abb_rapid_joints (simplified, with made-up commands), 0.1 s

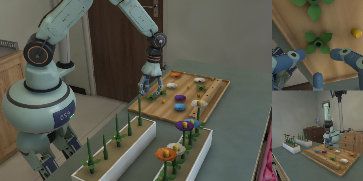R joints -35 33 104 -15 48 99, 366 240 53, -8 -19 -98, 62 -78 10, 46, tips 0 -31 146, 27 16 147, -26 16 147. Torso joints 274. Base. Camera 911 -841 699, -43 77 -46, 88 48 -3
MoveAbsJ [-35.3,32.9,104.0,-14.9,47.9,98.8], v10, fine, tool0;
g_MoveTo 45.7;
Set_thumb [0.0,-30.6,146.3];
Set_index [26.9,15.8,146.9];
Set_middle [-26.3,15.7,146.7];
Set_torso [273.6];
Set_base [0.0,0.0,0.0];

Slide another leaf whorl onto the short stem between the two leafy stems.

MoveAbsJ [-35.3,33.1,104.2,-15.1,47.0,99.5], v10, fine, tool0;
g_MoveTo 46.0;
Set_index [26.8,15.9,147.0];
Set_middle [-26.2,15.8,146.7];
Set_base [-0.1,0.2,0.0];
